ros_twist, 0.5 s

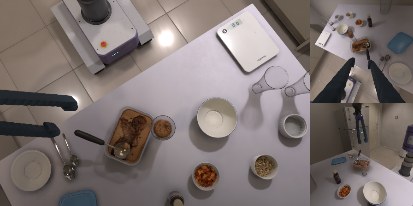R 713 -346 244, 17 37 -92, 29 -91 -31, 72. Camera 945 -157 985, -15 9 -98, 55 84 0

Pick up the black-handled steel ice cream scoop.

twist: {linear: {x: -0.001, y: -0.021, z: -0.049}, angular: {x: 0.43, y: -0.10, z: -0.55}}
gripper: {position: 0.069}
